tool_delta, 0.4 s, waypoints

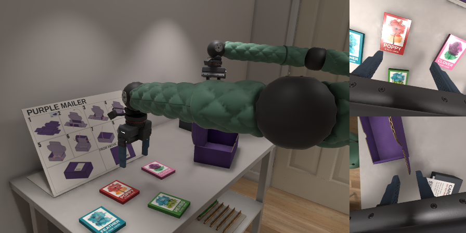R 191 286 1290, -6 96 -26, -94 3 33, 34. L -119 405 806, -5 100 3, 55 0 84, 98. Base. Camera 1347, 1 31 95, 100 -4 0

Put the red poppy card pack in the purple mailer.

R500502502500500500500 L524456550500494502500 B500500500
